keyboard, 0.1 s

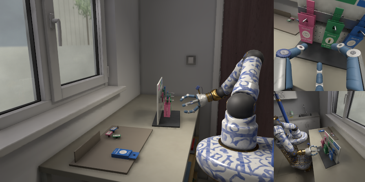R 297 396 1383, -94 33 7, 18 31 93, 73, tips 0 -45 147, 38 22 146, -38 22 147. Base. Camera 1351, 0 21 98, 100 2 0

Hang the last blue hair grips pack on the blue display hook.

> d4 r3 s16 i2 q3 l2
